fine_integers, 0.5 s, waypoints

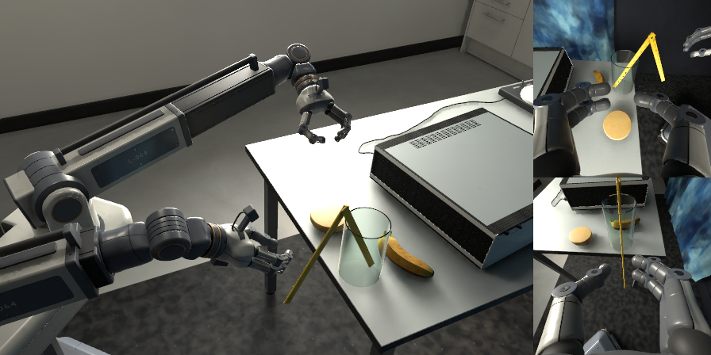R 510 246 195, 52 63 -57, 78 -63 2, 27, tips 0 -23 145, 12 22 146, -12 22 147. L 521 575 251, 62 -64 -46, -72 -70 1, 28, tips 0 23 129, 12 -22 131, -12 -22 130. Camera 724 -325 855, -30 73 -62, 92 38 0
51038,24569,19459,-22430,-10837,-11814,2745,0,-2299,14505,1152,2157,14644,-1151,2153,14679,52085,57519,25060,21966,-9233,13301,2841,0,2339,12950,1151,-2195,13055,-1152,-2228,13028

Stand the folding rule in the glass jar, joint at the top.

done
